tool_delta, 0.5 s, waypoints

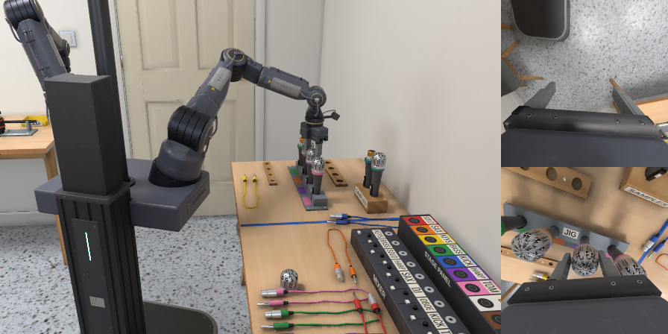R 230 590 1523, 0 100 0, 47 0 -88, 52. L -717 447 1683, 0 100 0, -97 0 25, 110. Base. Camera 734, 0 38 92, 100 0 0

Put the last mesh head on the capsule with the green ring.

R500500482500500498508 L500500500 B500500500
